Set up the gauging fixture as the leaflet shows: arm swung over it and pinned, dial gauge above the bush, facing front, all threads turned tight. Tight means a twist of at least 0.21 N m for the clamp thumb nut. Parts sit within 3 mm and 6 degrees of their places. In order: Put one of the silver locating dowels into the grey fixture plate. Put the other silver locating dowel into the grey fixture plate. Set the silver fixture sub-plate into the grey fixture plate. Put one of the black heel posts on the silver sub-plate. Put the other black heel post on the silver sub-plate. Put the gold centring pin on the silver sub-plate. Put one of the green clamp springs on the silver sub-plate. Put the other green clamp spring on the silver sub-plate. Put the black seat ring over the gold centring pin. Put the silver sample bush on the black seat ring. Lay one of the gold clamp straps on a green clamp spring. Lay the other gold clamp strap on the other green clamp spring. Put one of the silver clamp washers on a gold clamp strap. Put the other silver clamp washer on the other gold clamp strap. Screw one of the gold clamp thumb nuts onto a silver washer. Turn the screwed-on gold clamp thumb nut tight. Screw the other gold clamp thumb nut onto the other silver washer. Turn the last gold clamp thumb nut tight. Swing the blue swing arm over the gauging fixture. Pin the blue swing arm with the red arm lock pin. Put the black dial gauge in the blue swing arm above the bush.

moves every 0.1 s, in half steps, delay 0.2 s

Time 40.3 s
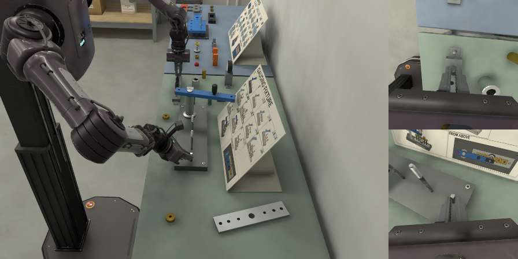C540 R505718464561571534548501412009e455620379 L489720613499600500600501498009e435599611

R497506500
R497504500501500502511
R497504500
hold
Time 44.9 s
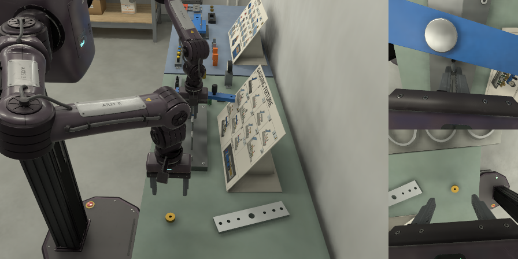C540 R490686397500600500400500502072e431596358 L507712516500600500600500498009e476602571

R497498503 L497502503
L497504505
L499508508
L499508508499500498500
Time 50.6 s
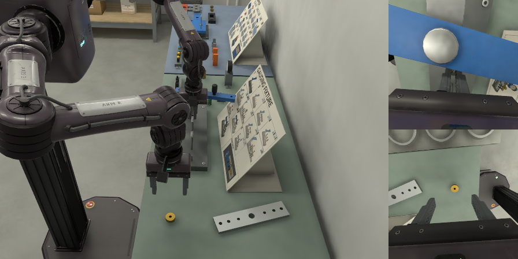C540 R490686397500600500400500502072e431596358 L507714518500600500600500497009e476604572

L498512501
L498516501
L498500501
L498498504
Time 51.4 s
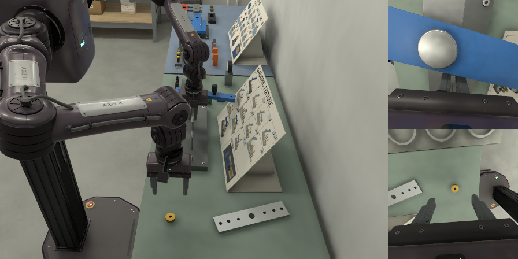C540 R490686397500600500400500502072e431596358 L507715518500600500600500497009e476605572

L498494501
L499488498
L499484490
L497484481
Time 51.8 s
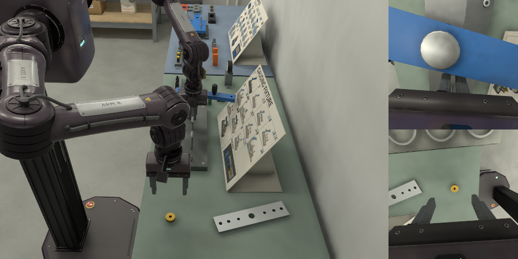C540 R490686397500600500400500502072e431596358 L507714518500600500600500497009e476604572

L496488480
L496494485
L498498494
hold
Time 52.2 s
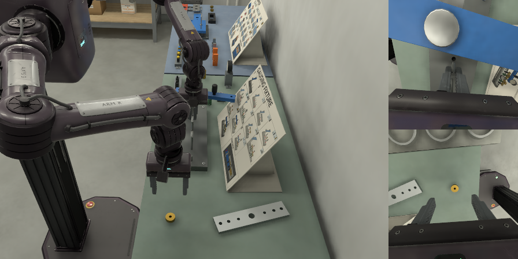C540 R490686397500600500400500502072e431596358 L507712514500600500600500497009e477604569

L497498503
hold
hold
L499504511494510499500
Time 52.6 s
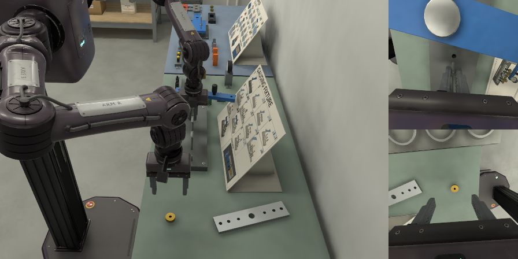C540 R490686397500600500400500502072e431596358 L507712513500600500600500497009e477604569

L498508520488520502500
L498510523486522502500
L500508521486520499500
L497504513492512499500
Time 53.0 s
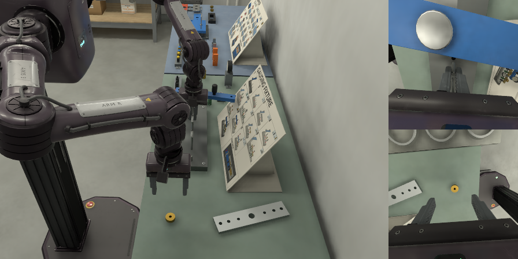C540 R490686397500600500400500502072e431596358 L507713515499600495599500488009e475604574

L498500504497504500500
hold
hold
hold
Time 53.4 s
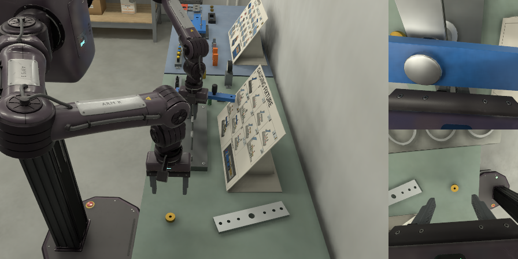C540 R490686397500600500400500502072e431596358 L507714518499599490598499480009e473604577

hold
hold
L498502501
L498506501
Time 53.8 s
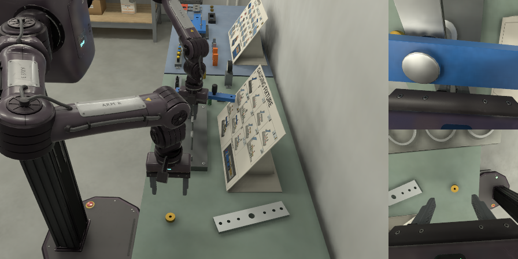C540 R490686397500600500400500502072e431596358 L507714517499599490598499480009e473604577

L497508500
L498508501
L497510503
L497512503
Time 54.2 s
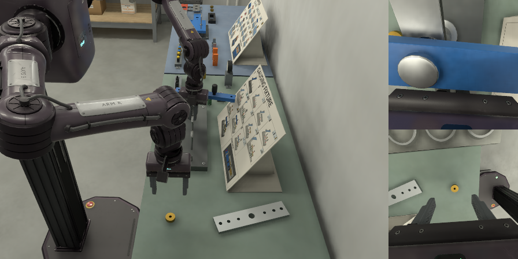C540 R490686397500600500400500502072e431596358 L507716517499599490598499481009e474605576

L497510503
L497508503
L498504501500502500511
L498502501
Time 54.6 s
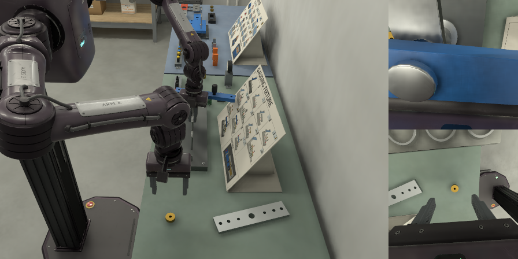C540 R490686397500600500400500502072e431596358 L507718517499599490598499481009e474606575

L497502503
L497502503
hold
hold
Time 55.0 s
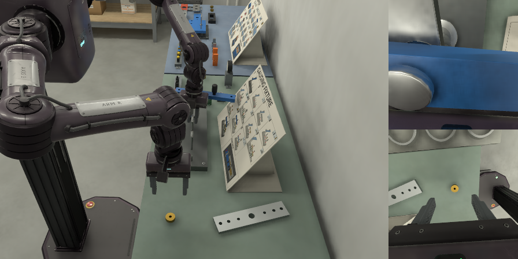C540 R490686397500600500400500502072e431596358 L507719517499599490598499480020e474607575

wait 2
R511506501500508500500 L498480501
R528516500500520497500 L497458503500498500530e501474507
R548528499500536497500 L498432507e500460513
R566538495500550497500 L497412513501498502500e494452521
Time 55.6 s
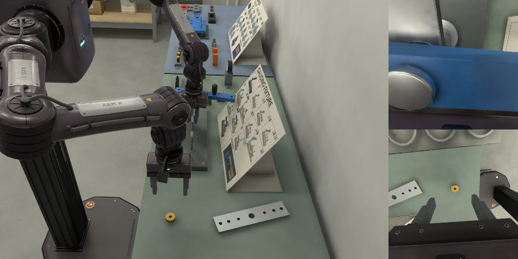C540 R492687397500600500400500507072e434597359 L507716517499599490598499480020e474604576

R580546496502556496500 L495398522503496500500e489448530
R587552495503558495500 L492394538504494499500e478446539
R589554494503558495500 L484404562504494502500e464452551
R591550494502558496500 L483416579503492500500
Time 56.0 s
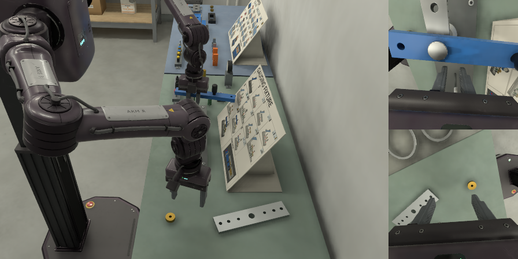C540 R508697396502600501410501543072e446602366 L506697521499600491598499483038e470592584

R587554495502560496500 L478444599506492501500
R583552496503560495500 L477466613506494501500
R570548496505558496500 L475488617504494502500
R554542496505554496500 L475500617504492502500e436500548
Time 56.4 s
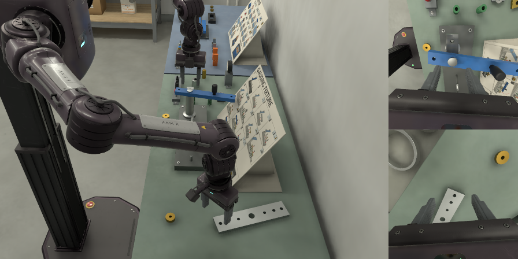C540 R528709394505600502438502578072e460610379 L503681539500600495599499488050e456586598

R534532497502540496500 L477508616504492499500
R519522497500526497500 L477510610504494499500
R504510499500512497500 L476512596506494501500
L483514579504494499500
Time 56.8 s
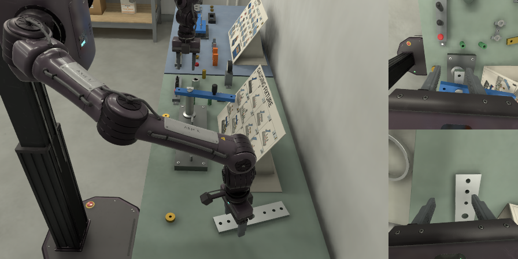C540 R539718393507600502469500595072e466617391 L498681565500600497600500493050e440588609

L488516551504496499500
L493516529
R499500498 L496508514
L497502503500498500500
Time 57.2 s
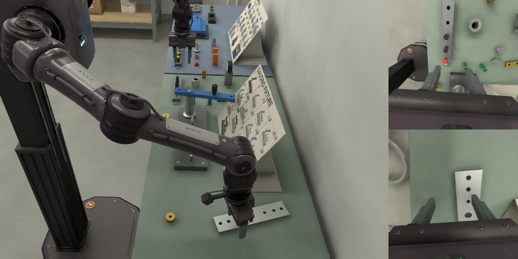C540 R539718393508600502472500596072e466617391 L495685580500600500600500497050e433590612

hold
hold
hold
L497498500
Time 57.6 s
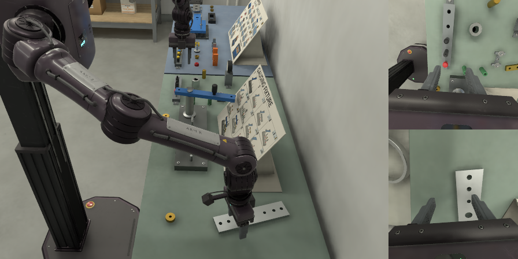C540 R540719393508600502471500596072e466617391 L494686581500600500600500498050e433590612

R496498498 L497498497
R495498497
hold
hold
hold
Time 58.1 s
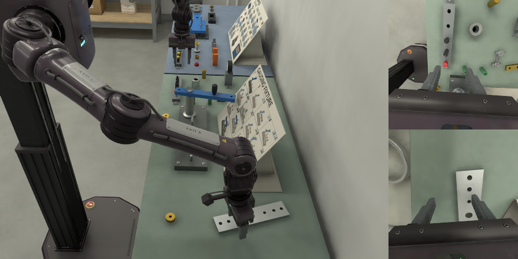C540 R540719393508600502471500596072e466617391 L494686581500600500600500498050e433590612

B503503500
B511512499
B522522498
B528528498
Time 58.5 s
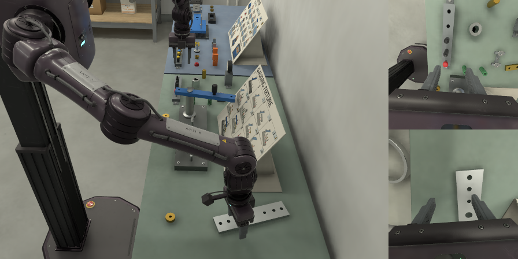C540 R541719394509600503472500596072e468617393 L495685581501600500600499498050e435590614

B528528498
B522522498
R491494495 B512512499
R483492488502502499500
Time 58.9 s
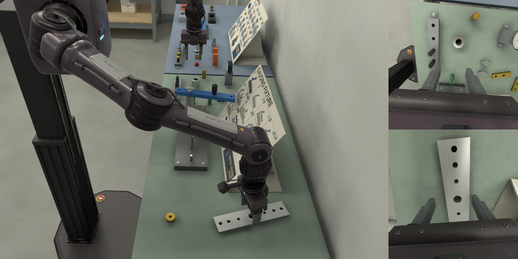C540 R554719406508600501472501596072e480617404 L511687594499600499600501497050e448590625

R482494484
hold
hold
hold
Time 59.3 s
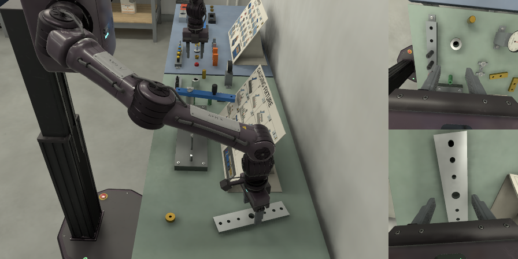C540 R552718404509600502473500596072e479617404 L508685592501600500600499497050e447590626

hold
hold
hold
hold
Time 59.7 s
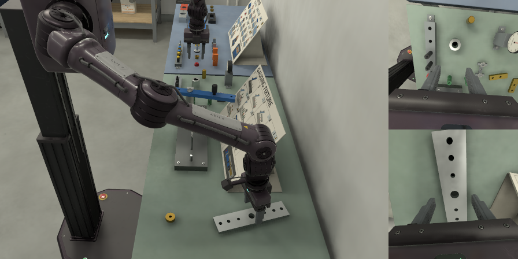C540 R554719406508600502473500596072e480617405 L510686594500600500600500497050e448590626

R494514499
R495530504502500499500
R497536505
R497530503500498500460
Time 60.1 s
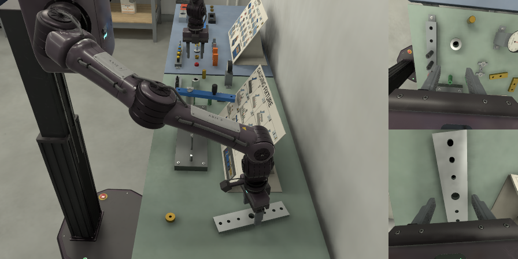C540 R553722406508600503473500596072e480619407 L509686593500600500600500497050e448590626

R495518504500498500460
R494506499499500498460
hold
R494498499502500499460
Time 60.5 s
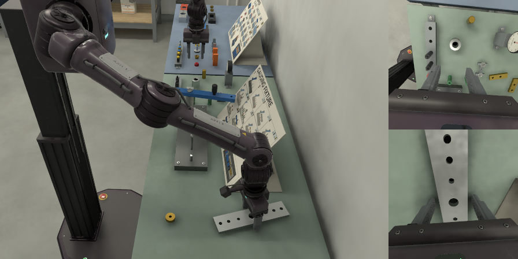C540 R553727406508600502472500596061e481622411 L510686594500600500600500497050e448590626

R496498498500500500490
R494498499500500500490
R494498499500500500490
hold
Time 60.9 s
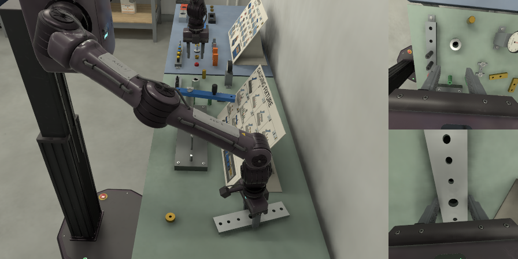C540 R553727406509600502472500596056e482622411 L509686594500600500600500497050e448590626

hold
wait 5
R493480501 L484510490500500500480
R487462500500498500500 L465522480
R470440499502492499500 L443536466
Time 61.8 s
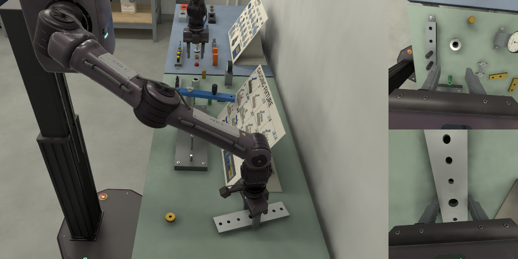C540 R553726406508600502472500596056e481621409 L508687593500600500600500497050e448591626

R448426497502486499500 L427550459
R424430493500480500500e434472415 L427554459
R404446494501476502500e429478424 L435550463
R391464494500472503500e422476432 L454544473
